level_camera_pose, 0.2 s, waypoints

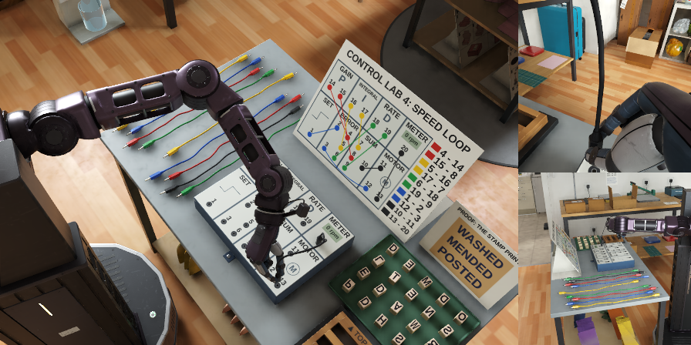R 45 1059 411, 40 81 -43, -73 0 -69, 1, tips 14 30 104, 15 49 106, 5 38 53, -9 36 47, -18 35 43. Base. Camera 1170, 1 85 53, 100 -1 0
R511765353540581457427500431001t500500500i500500500m500500500r500500500l500500500 B500500500

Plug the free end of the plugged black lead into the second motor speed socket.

R511765353540581457427500431000t502513495i500485494l501499501
